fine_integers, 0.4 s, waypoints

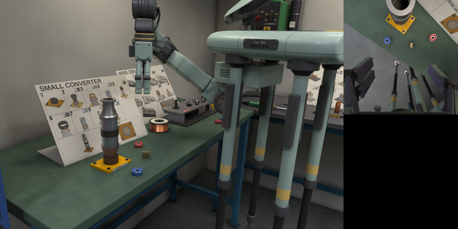R 237 459 278, 1 1 -100, 74 -67 0, 100. Base. Camera -463 1011 449, 69 -67 -28, -69 -72 3
23677,45917,27805,-28705,-12668,-193,9977,0,0,0

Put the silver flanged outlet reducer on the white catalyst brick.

23506,45805,27846,-28752,-12642,57,11973,-66,-20,0
